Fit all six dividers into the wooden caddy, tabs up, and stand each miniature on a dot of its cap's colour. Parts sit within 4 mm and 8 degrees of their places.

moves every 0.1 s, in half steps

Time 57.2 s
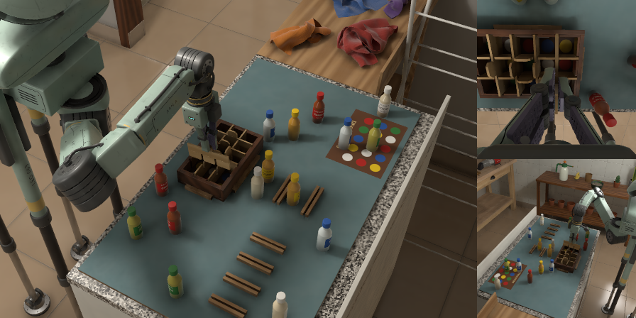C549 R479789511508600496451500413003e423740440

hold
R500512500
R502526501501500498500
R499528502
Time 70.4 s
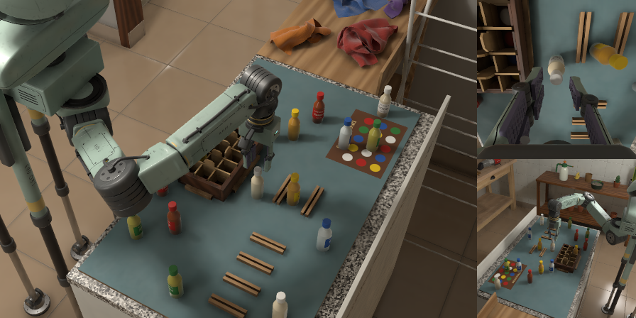C549 R511789497500600500587500451036e441748443

hold
hold
R498518499
R499534497
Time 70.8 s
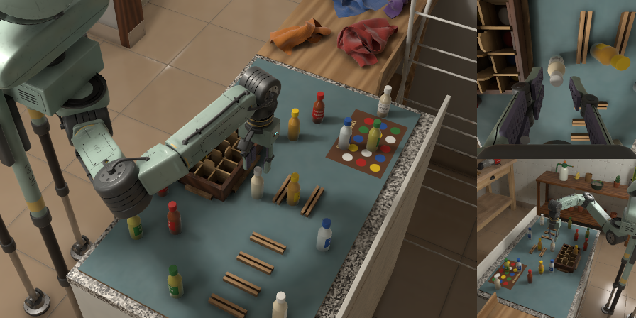C549 R511792496500600500587500451036e441748442

R499534497
R500524500500500500464
R500512500
hold
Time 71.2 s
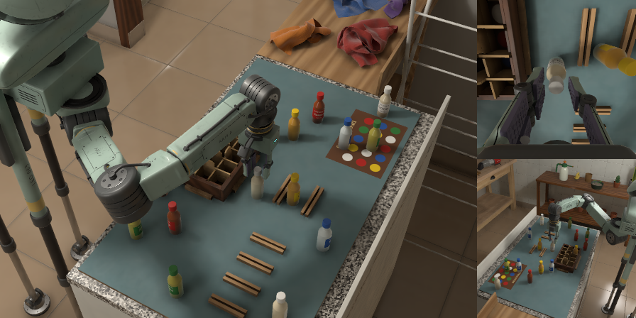C549 R511796496500600500587500451029e441751441

R500502500
hold
hold
hold
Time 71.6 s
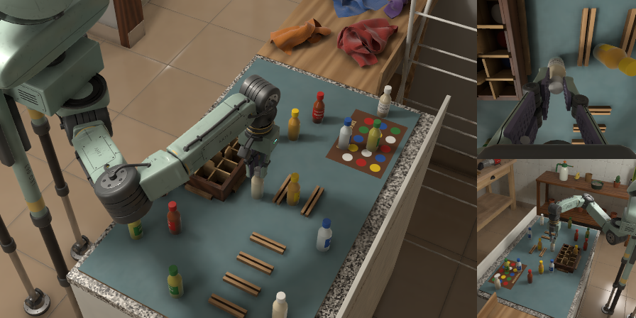C549 R511796496500600500587500451018e440751441

hold
R500482500e498486504
R500462500e498478506
R497436501e498468510
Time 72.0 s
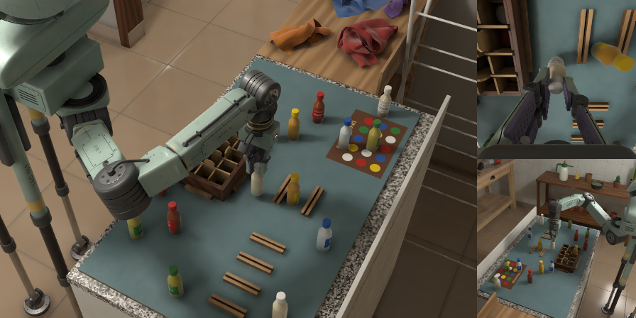C549 R511791496500600500587500450018e440749442

R493418506e498462514
R484406511e497454518
R476404516e492452518
R464412524e487454516
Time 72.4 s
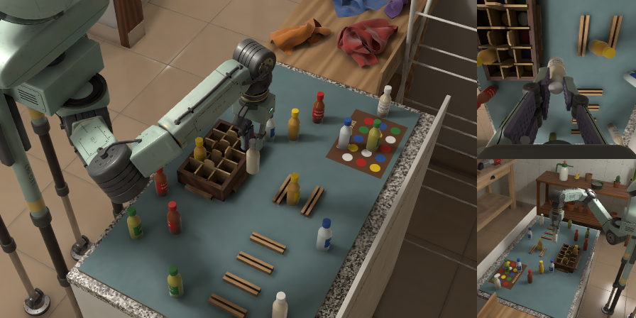C549 R507774498500600500587500451018e439740445

R449424533e482460512
R434448543e475468507
R425474548e473478502
R423494547e473486497
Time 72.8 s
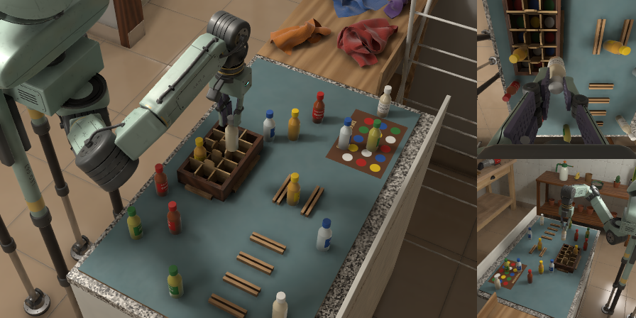C549 R495762507501600500587499451018e434733447

R429502544e476490496
R447510532e485496496
R467516521e491502496
R485516509e495504496
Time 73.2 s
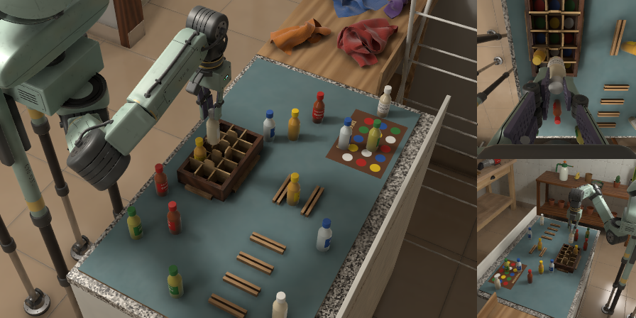C549 R483763514501600500587499451018e431731447

R494510504
R499504502
hold
hold
R500500500
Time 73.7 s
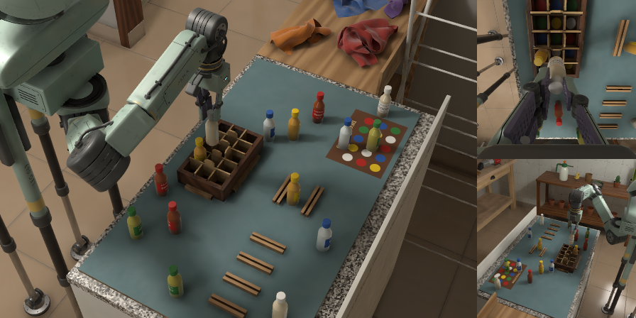C549 R483765515500600500587500451018e430732446

R500504500
R500518500
R501536498
R499554497
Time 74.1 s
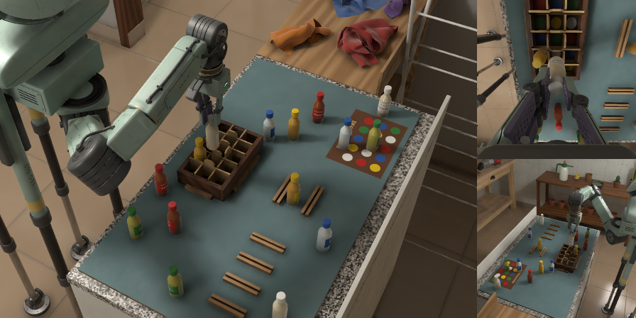C549 R483770514500600500587500451018e431734445

R500564500e497524486
R500562500e497522488
R500556500e500522489
R500554500e500520489
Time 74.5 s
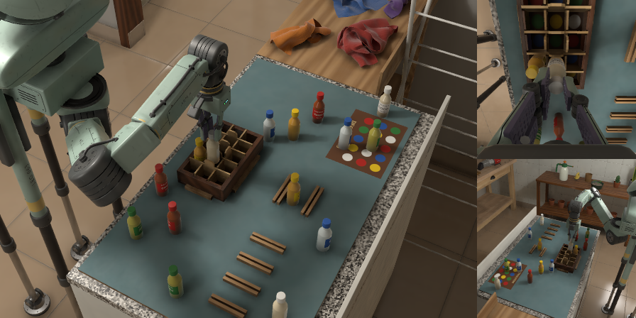C549 R483782514500600500587500451018e431739443

R500552500
R500546500
R500536500
R500524500
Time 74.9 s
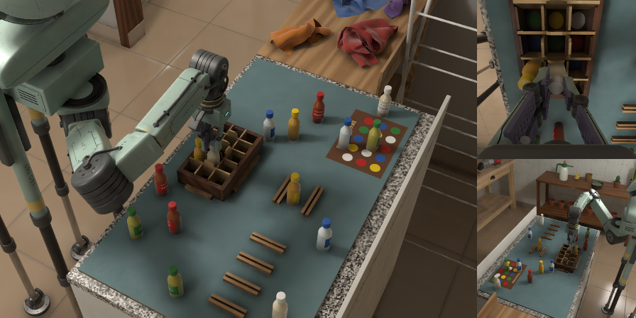C549 R483793514500600500587500451018e431743441

R500514500
hold
hold
hold
R500500500502500501510
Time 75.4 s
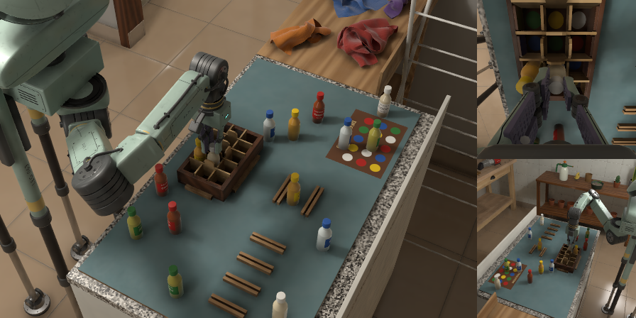C549 R483794514500600500587500451018e431744441

R500500500502500501509
R500500500500500500500
hold
R500492500
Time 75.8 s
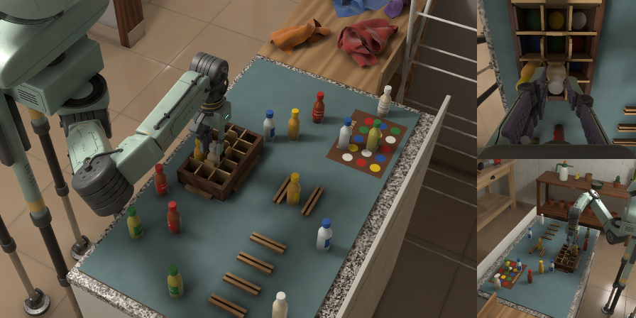C549 R483794515500600500587500451027e431744441

R500474500
R503460503
R510456511e511474516
R530464526500500500509e532470527
